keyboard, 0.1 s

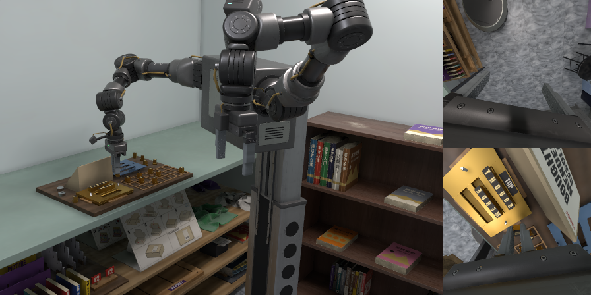R -401 669 1785, 0 100 0, -55 0 84, 14. L 39 342 994, 0 100 0, 47 0 -88, 110. Base. Camera 762, 1 30 95, 100 -4 0

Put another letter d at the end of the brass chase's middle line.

R> a12 s24 q5 x14
